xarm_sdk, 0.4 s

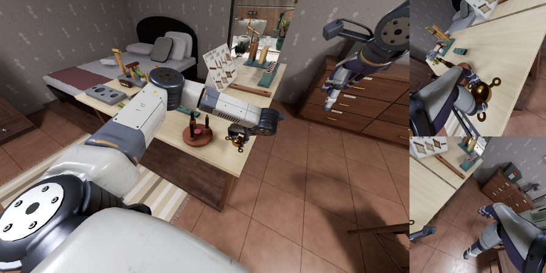R 636 -93 342, 0 0 -100, 100 0 0, 96, tips 15 -12 123, 21 106 124, 4 106 125, -13 107 122, -28 104 102. L 574 124 86, 1 1 -100, -54 -84 -1, 49, tips 15 -13 125, 24 -78 126, 6 -77 125, -10 -40 60, -21 -40 54. Camera 120 41 559, 60 35 -72, 50 -86 0
right.set_servo_cartesian([636.2, -92.7, 341.8, -179.9, 0.0, 90.0])
right.set_gripper_position(850)
right.move_thumb(15.0, -12.0, 123.1)
right.move_index(21.1, 105.6, 124.2)
right.move_middle(3.9, 106.3, 125.3)
right.move_ring(-12.5, 106.7, 121.6)
right.move_little(-28.2, 104.4, 102.2)
left.set_servo_cartesian([574.2, 124.2, 86.2, -179.2, 0.0, -32.4])
left.set_gripper_position(437)
left.move_thumb(15.2, -13.5, 124.5)
left.move_index(23.6, -78.2, 125.6)
left.move_middle(5.8, -77.4, 125.4)
left.move_ring(-9.8, -39.8, 60.0)
left.move_little(-20.9, -39.6, 54.3)

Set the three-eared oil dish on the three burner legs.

right.set_servo_cartesian([635.9, -92.8, 342.1, -179.9, 0.0, 90.0])
left.set_servo_cartesian([572.6, 151.3, 178.6, -179.2, 0.0, -42.3])
left.set_gripper_position(308)
left.move_thumb(17.0, -40.3, 119.5)
left.move_index(22.0, -63.4, 123.4)
left.move_middle(5.8, -64.8, 122.3)
left.move_ring(-9.7, -41.5, 56.2)
left.move_little(-21.3, -40.6, 52.0)
